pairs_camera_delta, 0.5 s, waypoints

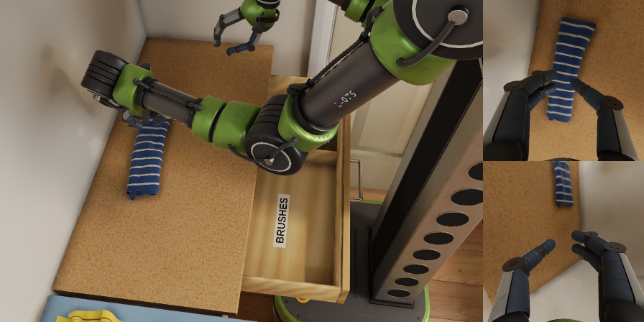R -40 -289 1153, -70 52 49, -71 -48 -52, 24, tips 0 -21 146, 12 20 147, -12 20 146. L -216 -93 1071, -18 25 95, 98 7 17, 20, tips 0 19 146, 12 -18 147, -12 -18 147. Base. Camera 1697, -3 -57 -82

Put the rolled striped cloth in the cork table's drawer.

R: position x=-19 y=+16 z=-2 rotation rx=-1.0 ry=+3.0 rz=-2.0 grip=+43 thumb thumb_x=+0 thumb_y=-25 thumb_z=-1 index index_x=+0 index_y=+25 index_z=+0 middle middle_x=+0 middle_y=+26 middle_z=+0 | L: position x=+0 y=+9 z=-1 rotation rx=+0.3 ry=+0.0 rz=+0.6 grip=+42 thumb thumb_x=+0 thumb_y=+24 thumb_z=+0 index index_x=+0 index_y=-25 index_z=+0 middle middle_x=+0 middle_y=-25 middle_z=+0
